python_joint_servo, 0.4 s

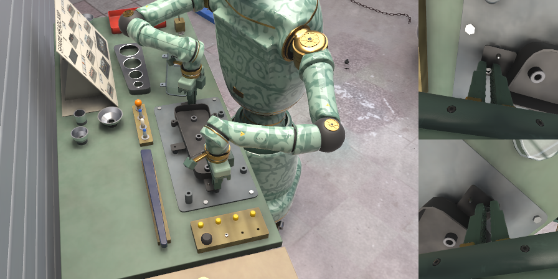R joints 92 17 -86 122 -138 118 126, 358 -18 42, 0 0 -100, -88 -47 0, 8. L joints 86 56 -74 100 121 -116 -122, 520 315 42, 0 0 -100, -39 -92 0, 8. Torso joints 240. Base. Camera 1057 946 1083, -44 -54 -72, -78 62 0
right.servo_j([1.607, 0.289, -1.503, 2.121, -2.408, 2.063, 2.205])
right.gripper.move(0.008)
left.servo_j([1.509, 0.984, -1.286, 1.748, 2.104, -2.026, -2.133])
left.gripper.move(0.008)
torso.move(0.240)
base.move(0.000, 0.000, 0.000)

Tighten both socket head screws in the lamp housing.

right.servo_j([1.543, 0.281, -1.448, 2.114, -2.496, 2.163, 2.582])
right.gripper.move(0.000)
left.servo_j([1.467, 0.978, -1.230, 1.749, 2.107, -2.063, -2.570])
left.gripper.move(0.000)
